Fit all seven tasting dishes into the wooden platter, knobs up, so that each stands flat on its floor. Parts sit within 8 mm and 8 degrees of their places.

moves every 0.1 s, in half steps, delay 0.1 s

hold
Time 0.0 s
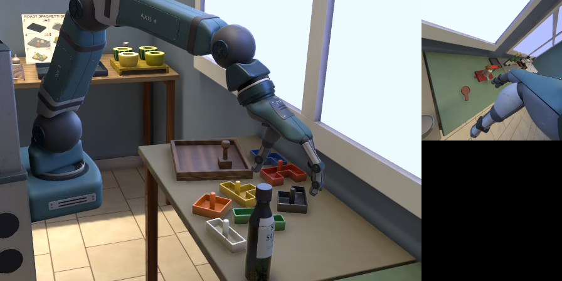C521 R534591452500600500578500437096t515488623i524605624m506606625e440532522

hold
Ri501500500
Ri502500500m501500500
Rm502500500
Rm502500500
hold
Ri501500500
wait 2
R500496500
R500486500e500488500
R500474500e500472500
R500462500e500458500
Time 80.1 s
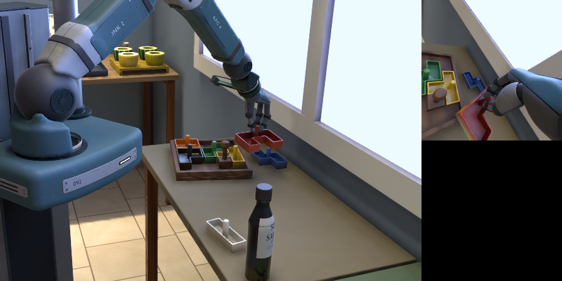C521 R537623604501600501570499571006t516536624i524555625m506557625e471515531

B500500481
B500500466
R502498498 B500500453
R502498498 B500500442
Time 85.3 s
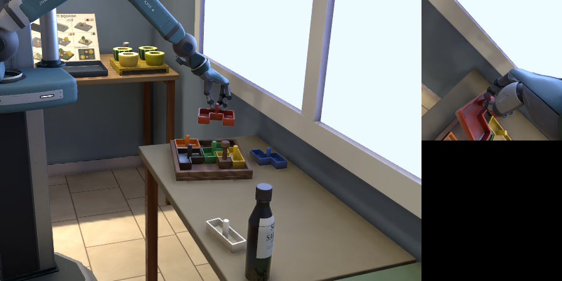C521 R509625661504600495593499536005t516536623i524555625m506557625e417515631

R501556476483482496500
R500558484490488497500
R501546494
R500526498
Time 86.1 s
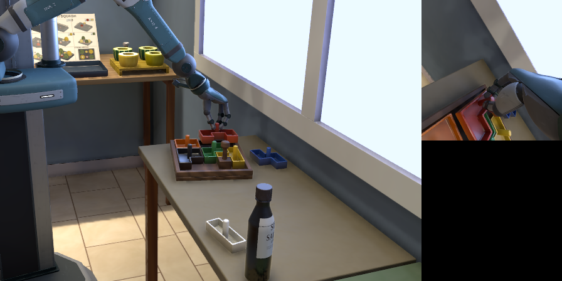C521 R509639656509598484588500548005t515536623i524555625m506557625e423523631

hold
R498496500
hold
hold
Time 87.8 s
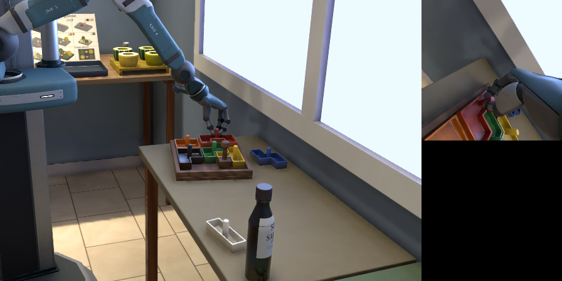C521 R509646656509599486589498545005t515536623i524555625m506557625e425528632

R500510498
R500506496
hold
R500502498
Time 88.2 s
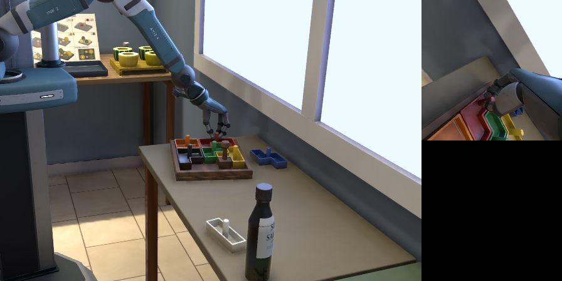C521 R509648656509599486589498545005t515536623i524555625m506557625e426529632

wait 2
Rt500507498i499497499m500496499
Rt500502500i500499500m500499500
Rt500499500i500501500m500501500
Rt500497500i500503500m500503500
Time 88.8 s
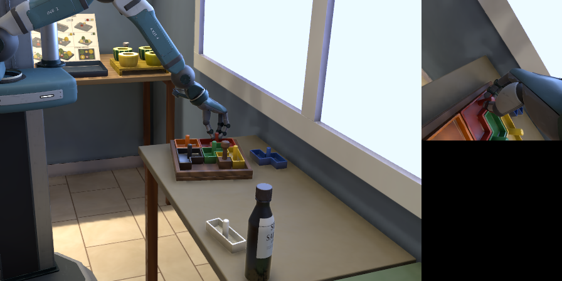C521 R509648656509599486589498545007t515535624i524555625m505558626e426529632

Rt500495500i500505500m500505500
hold
Rt500499500i500506500m500503500
Rt500499500
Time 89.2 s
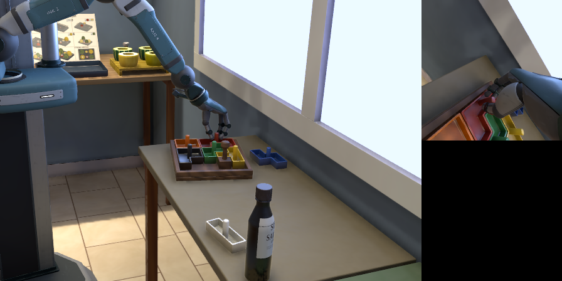C521 R509648656509599486589498545016t515531624i524560625m505562625e426529632

Rt500496500i500507500m501505500
R500494500504506502500
R500486498508512501500t500496500
R500476498512518503500
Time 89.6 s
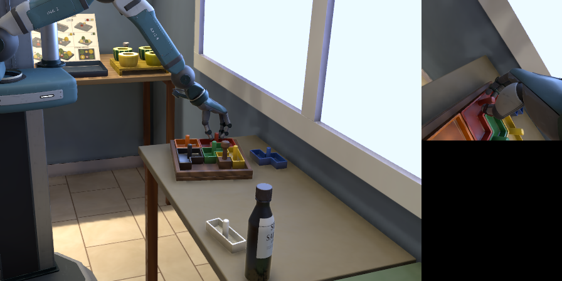C521 R509648656508599487590498544024t515528624i524567625m506567625e426529632

R502468498517522504500
R502464496519526504500
R500462496521528504500
R500462496521528506500
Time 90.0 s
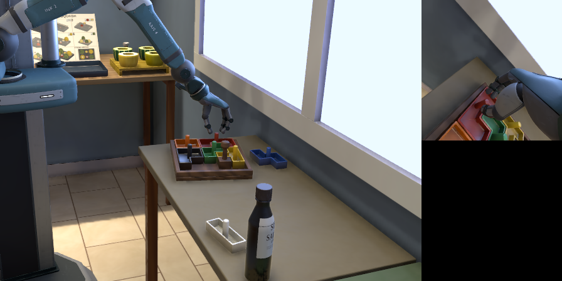C521 R509641656504600499596496527027t515526624i524568625m506568626e423523630

R500462496521528506500
R500462496521528504500
R500462496523528504500
R500464496521528504500
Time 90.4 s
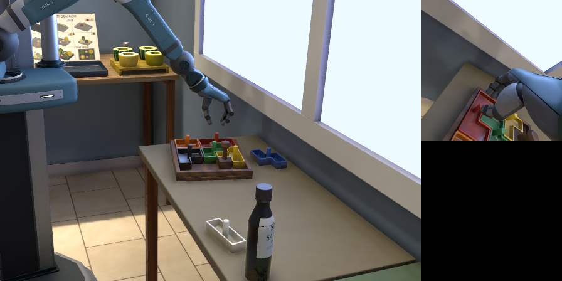C521 R509634656502599512599497509027t515526624i524568625m506568626e421519629

R500468496519524504500
R500476496515518504500
R500482498510514503500
R500490500
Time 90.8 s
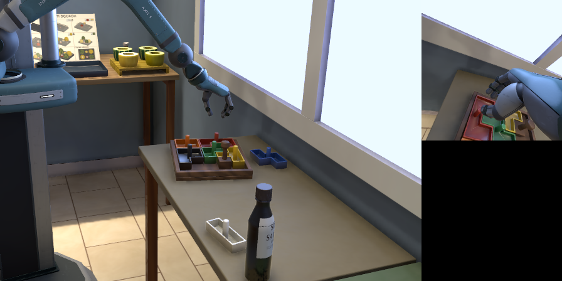C521 R509628656503597524600499492027t515526624i524568625m506568626e418515628

R500496500
hold
hold
B501500497
B504500485
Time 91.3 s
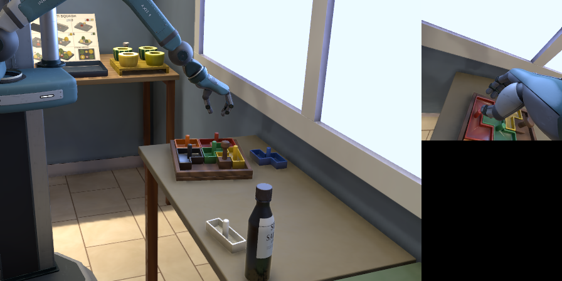C521 R509626656503596527599500489027t515526624i524568625m506568626e418515627

B510500469
R502500496 B516499452
R501500494 B520499439
B522499431
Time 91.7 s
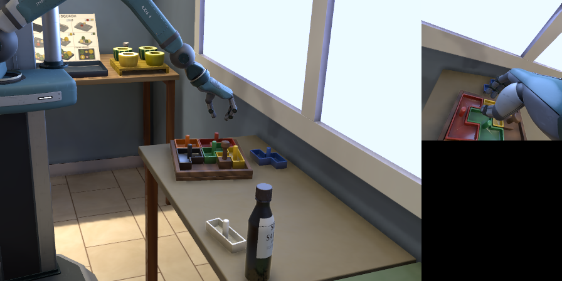C521 R514626635506596526598500479027t515526624i524568625m506568626e420515613

B524498428
B525498427
B523498432
B520499441
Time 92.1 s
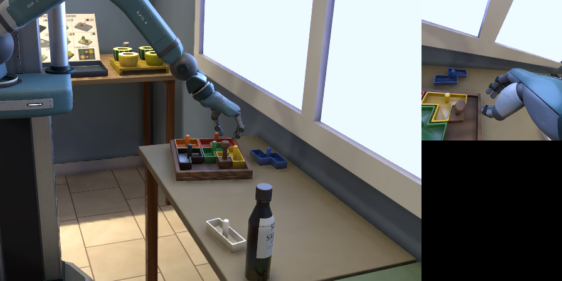C521 R516626596510596525592500461027t515526624i524568625m506568626e420515594

B516499453
B511499468
R500500502 B505500484
hold
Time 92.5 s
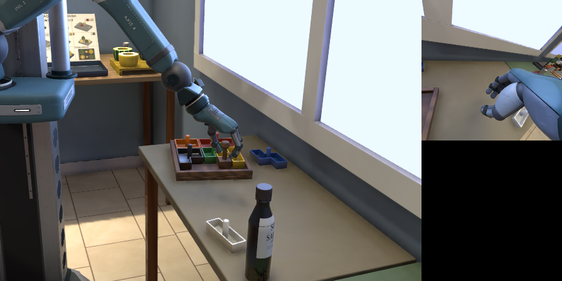C521 R513626565514596523586500449027t515526624i524568625m506568626e418515578

hold
hold
R500500498
hold
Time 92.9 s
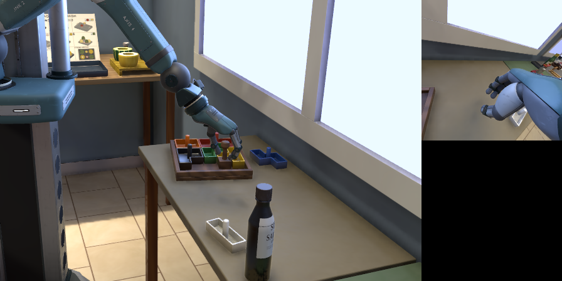C521 R513626564514596523585500448027t515526624i524568625m506568626e418515577

hold
hold
R500504480500504500500
R499508456500508500500
